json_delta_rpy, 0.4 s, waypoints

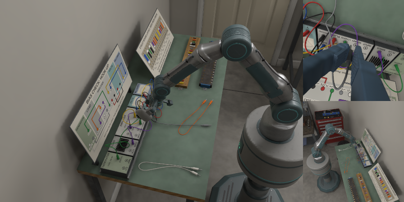R 641 101 173, 30 -1 -95, -5 100 -2, 10. Base. Camera 252 995 1328, 26 -63 -73, -94 -33 -5

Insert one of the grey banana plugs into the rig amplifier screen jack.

{"arm": {"position": {"x": 41.6, "y": 19.1, "z": -45.3}, "rotation": {"roll": 4.5, "pitch": -6.0, "yaw": -3.0}, "grip": 0.00}}
